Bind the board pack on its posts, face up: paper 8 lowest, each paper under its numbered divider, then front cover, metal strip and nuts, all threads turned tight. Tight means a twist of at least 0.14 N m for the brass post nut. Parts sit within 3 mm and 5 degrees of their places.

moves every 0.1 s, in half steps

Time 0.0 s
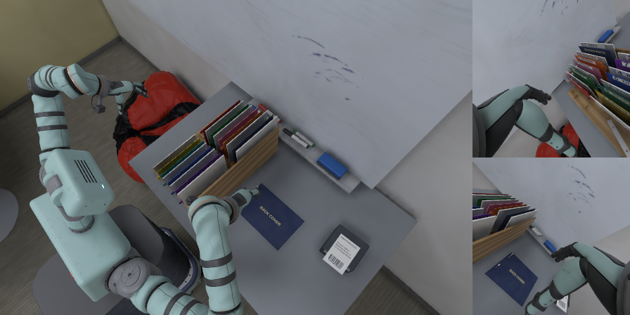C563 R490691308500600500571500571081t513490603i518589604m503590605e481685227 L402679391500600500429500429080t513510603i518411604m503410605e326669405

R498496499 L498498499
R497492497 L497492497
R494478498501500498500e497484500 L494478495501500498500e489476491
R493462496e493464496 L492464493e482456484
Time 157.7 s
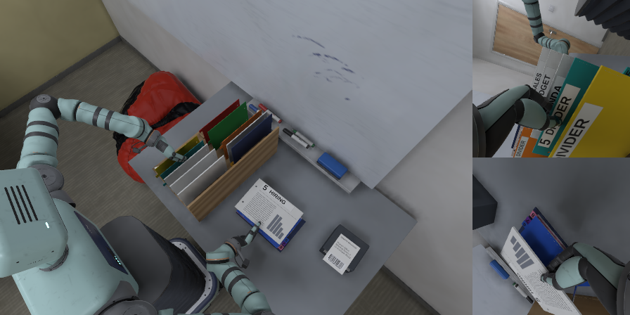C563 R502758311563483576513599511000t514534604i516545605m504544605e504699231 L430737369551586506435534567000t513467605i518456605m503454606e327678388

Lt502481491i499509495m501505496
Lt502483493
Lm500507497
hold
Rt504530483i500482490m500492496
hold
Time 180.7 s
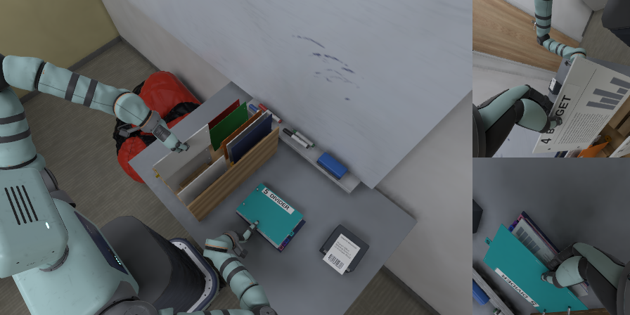C563 R500764313568507573503599488000t514536604i518544605m505545604e503702234 L445685354529591528431501572000t514467604i520456605m504455605e356604357

R497500503465498501500
R497502503465504522500
R499502502464508532500t505529483
R500500503466510536500
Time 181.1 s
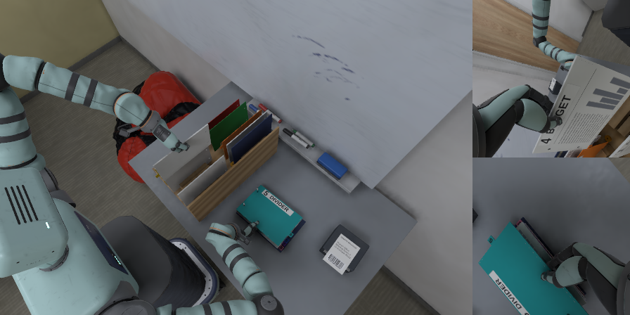C563 R500766314566537565486591461000t515536604i518545606m505544604e505696241 L445685354529591528431501572000t514467604i520456605m504455605e356604357

R500498503470508537500
R502498501477506536500t502522489i498483492m499493497
R503496503484504531500t501507497i499494498m499497499
R503496503488502526500t500499500i500499500m500500499
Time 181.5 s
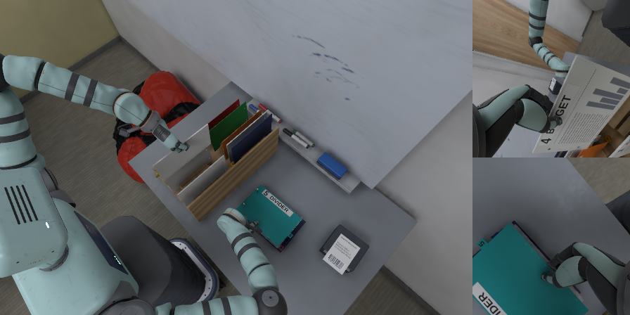C563 R500767314557560555465579450000t515536604i518547606m504545605e506689244 L444685354530591528431501572000t514467604i520456605m504455605e356604357

R500496500493502523500t500499500i501500500m501501499
R497496495500502521500t500499500i500500499m501501499
R492496488t500499500i500501499m501502500
R485498481504500501500t500495500i500505499m500505500
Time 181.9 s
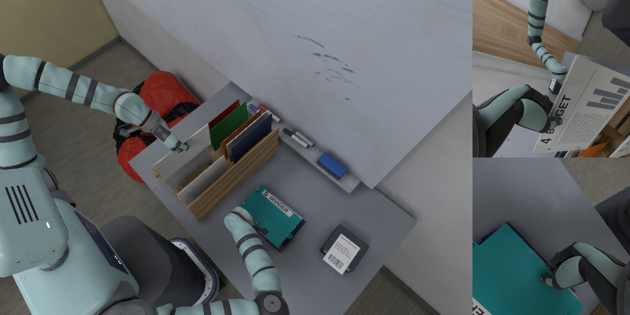C563 R499767313549569554454573449003t514532604i518548606m505548605e507688242 L445685354529592528431501572000t514467604i520456605m504455605e356604357

R479500476508500494500t499493499i499505499m500506499
R477498472512500489500t499496500i499502500m499503500
R481492473515500486500t499493500i500505500m499506500
R489486477516500485500
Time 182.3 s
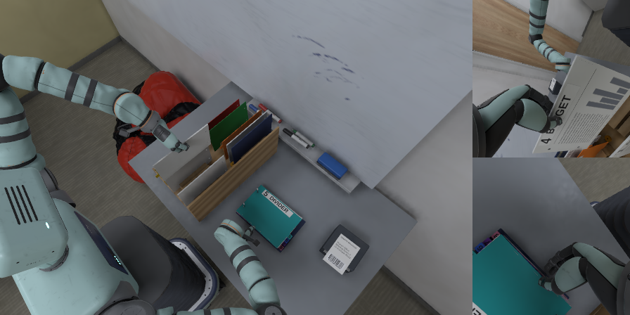C563 R495766307554559560461581456016t514525604i518554605m504555605e507689236 L444685354530591528431501572000t514467604i520456605m504455605e356604357

R490480472521500479500i500504500m499503500
R491474468527500476500t499498500
R491476471524500479500
R491480476519500485500
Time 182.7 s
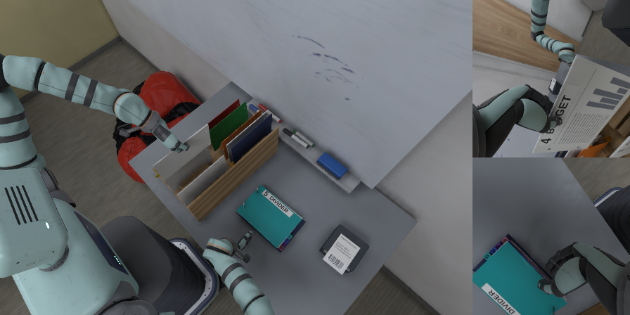C563 R493761301562538569475592472021t513523604i518557605m504556605e506692226 L444685354530591528431501572000t514467604i520456605m504455605e356604357

R495488488511500491500
hold
hold
hold
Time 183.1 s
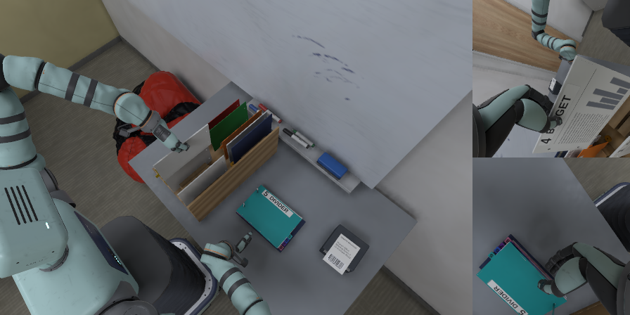C563 R493760300563534570477594474022t513523604i518557605m503556605e506693224 L445685354529591528431501572000t514467604i520456605m504455605e356604357

hold
L504488495500498500500
L537456485497494495500
L589406456488490484500
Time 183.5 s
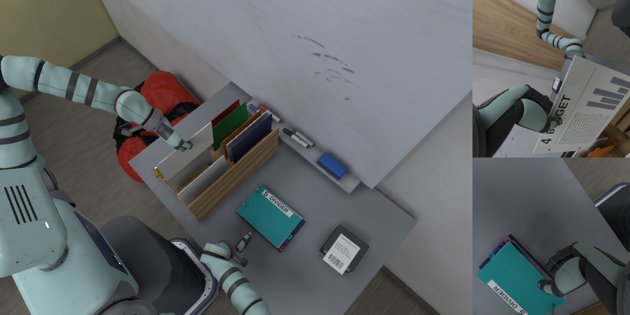C563 R493760300563534570477594474022t513523604i518557605m503556605e506693224 L451679352531591526428505570000t514467604i520457605m504455605e358603355

L628360415476490476500
L632340376468496472500
L604354365466500475500
L559400400475502483500
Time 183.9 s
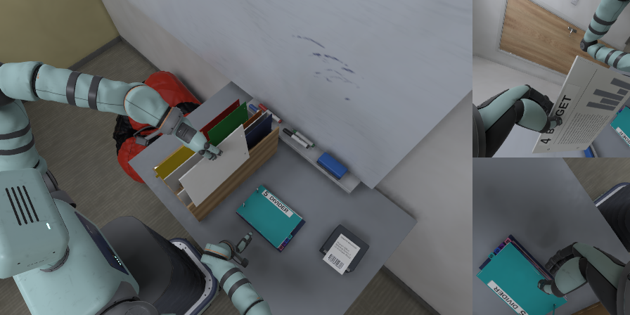C563 R493760300563535570477594474022t513523604i518557605m503556605e506693224 L475651329544589509429529564000t514467604i520456605m504455605e370599343

L520452453487502491500
hold
hold
hold
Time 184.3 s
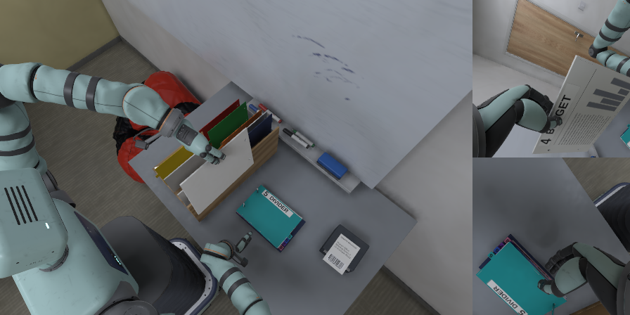C563 R493760300563535570477594474022t513523604i518557605m503556605e506693224 L478645323547588504430535563000t514467604i520456605m504455605e371598341

hold
L505492494500502497500e508502497
L524484491495502493500t502482492m500506497e524506497
L552470492491500486500e543516500
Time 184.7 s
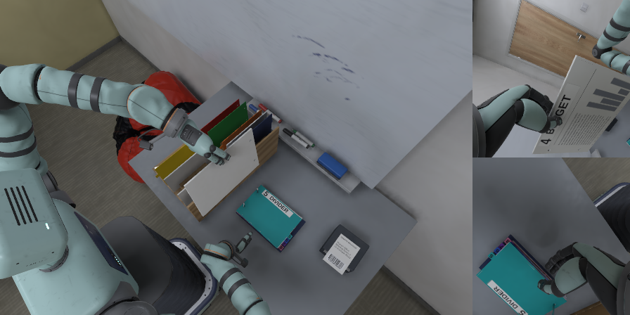C563 R493760300563534570477594474022t513523604i518557605m503556605e506693224 L483643321550586501432539562000t514467604i520456605m503455605e373599340

L579454498486494480500e559524499
L592444514481484473500e562526496
L586446535481474470500e552526501
L571458559482466469500e540532524
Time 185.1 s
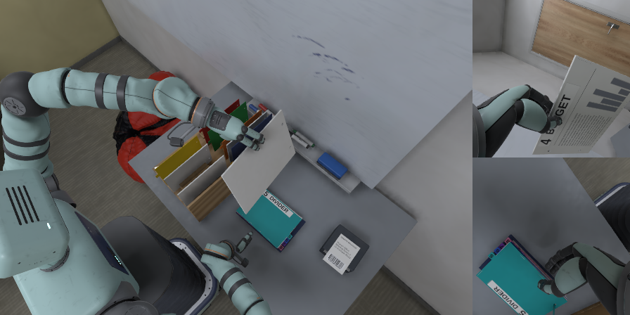C563 R493760300563535570477594474022t513523604i518557605m503556605e506693224 L501633325564577498434556550000t513467604i520456605m503455605e385604339

L550472573485466471500e528548562
L530488566492474479500e521562588
L515498550496482486500e516568588
R497496500 L508496536498486490500e514568576
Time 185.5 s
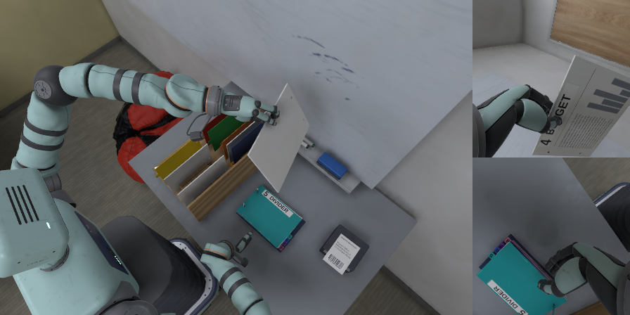C563 R493760300563535570477594474022t513523604i518557605m503556605e506693224 L510630339575566508435570531000t513467604i520456605m503455605e390615354

L505498528497490492500e515564559
L503498521498494493500e513554543
L501498514500496494500
L498496509498496496500
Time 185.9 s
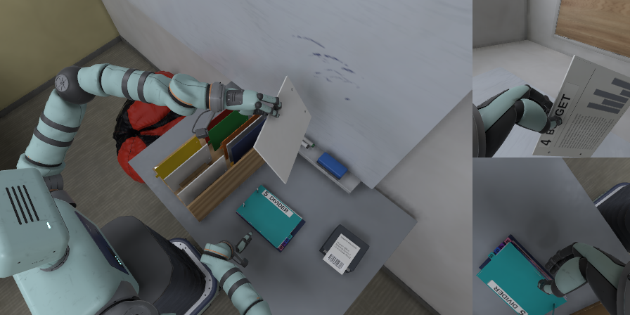C563 R493760300563534570477594474022t513523604i518557605m503556605e506693224 L512631344577563511436572527000t513467604i520456605m503455605e392625363

hold
hold
hold
hold
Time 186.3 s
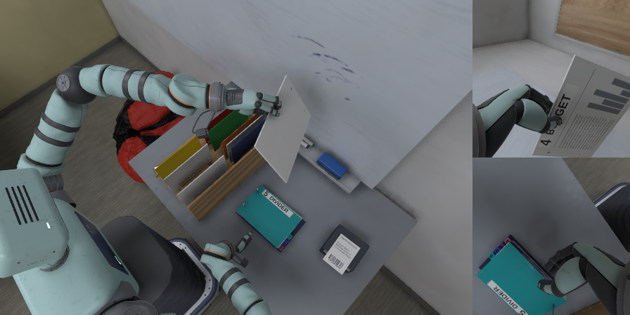C563 R493760300563535570477594474022t513523604i518557605m503556605e506693224 L512631344577563511437573526000t513467604i520456605m503455605e392626364

hold
L494496500
L492496501
Lm501507496
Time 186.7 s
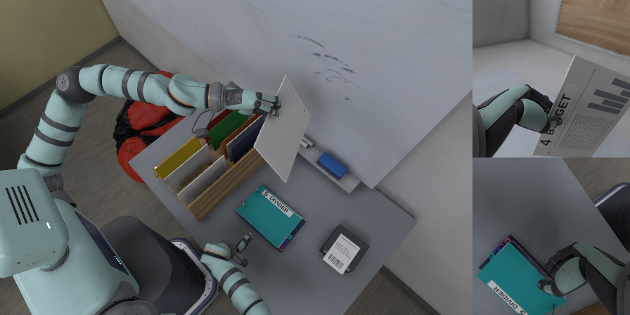C563 R493760300563535570477594474022t513523604i518557605m503556605e506693224 L511631344577563511437573526000t513467604i520456605m503455605e392626364

hold
hold
hold
L498492496499494502500
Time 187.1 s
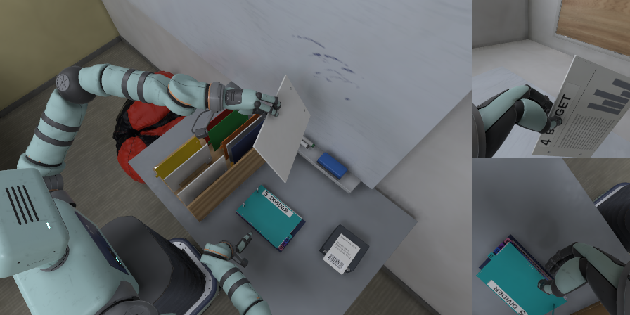C563 R493760300563535570477594474022t513523604i518557605m503556605e506693224 L511630344577563511436573525000t513467604i520456605m504455605e392626364

L499486492496486505500
L496482486493476508500e514492481
L490478481492466512500e521494476
L484476478491462513500e522492472
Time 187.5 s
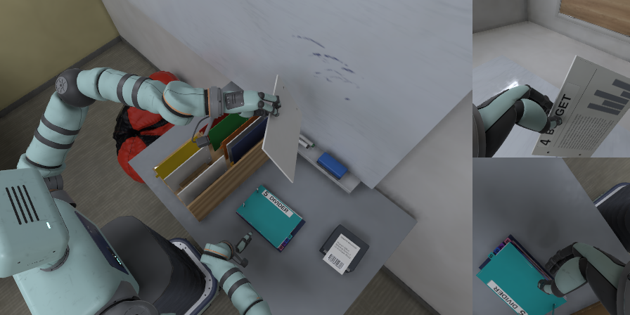C563 R493760300563535570477594474022t513523604i518557605m503556605e506693224 L511628342570568521429569511000t513467604i520456605m504455605e394624360

L479476479492462512500e522492469
L473478482494464510500e521492470
L473482485496472507500e515494476
L478486489499482504500e512496484
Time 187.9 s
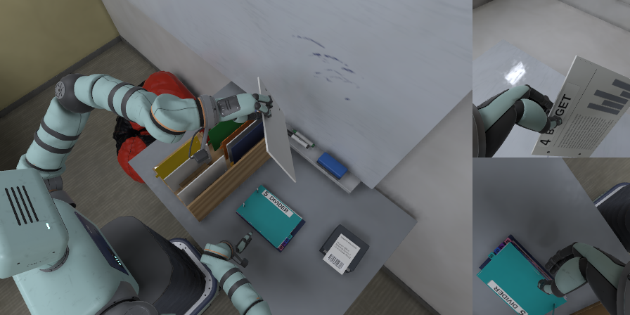C563 R493760300563534570477594474022t513523604i518557605m503556605e506693224 L506624338556575535424563487000t513467604i520456605m504455605e398622354

L487494494499490502500
hold
L496496502
hold
